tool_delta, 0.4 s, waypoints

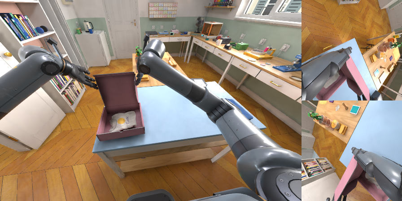R -134 252 509, -94 24 22, 32 83 46, 28, tips 58 103 74, 33 143 96, 6 153 101, -22 143 98. L -269 252 485, 81 25 53, 46 -83 -31, 28, tips 58 -103 74, 33 -143 96, 6 -153 101, -21 -141 101. Base. Head -9 43. Camera 581, 0 68 73, 100 0 0

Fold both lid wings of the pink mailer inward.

R507502505501500500499t501500500i500500500m500499501r501498503 L508497504499501500501t501500500i500500500m500500501r500499497 E499500
